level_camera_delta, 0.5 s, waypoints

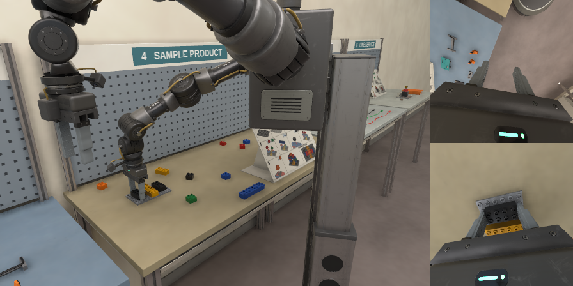R -322 551 1018, 0 100 0, -69 0 72, 63. L -275 195 526, 0 100 0, 83 0 -56, 54. Base. Camera 575, -1 32 95, 100 3 0

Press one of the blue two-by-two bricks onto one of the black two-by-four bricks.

R500501499500500500523 L500500500 B500500500
